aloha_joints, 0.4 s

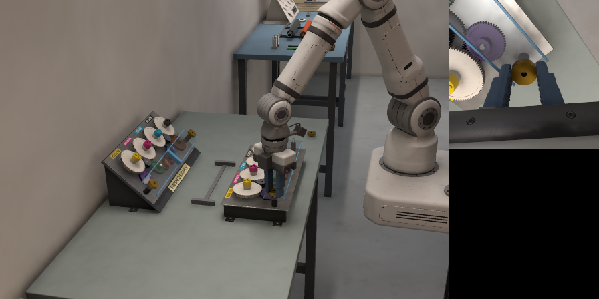R joints -40 22 121 0 37 163, 394 282 94, 0 0 -100, -84 54 0, 28. Torso joints 503. Base. Camera 105 1619 823, 28 -87 -41, -96 -29 -3
[-0.701, 0.384, 2.112, -0.004, 0.651, 2.850, 0.25, 0.503, 0.000, 0.000, 0.000]

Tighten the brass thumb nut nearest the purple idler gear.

[-0.700, 0.384, 2.111, -0.004, 0.651, 2.850, 0.39, 0.503, 0.000, 0.000, 0.000]
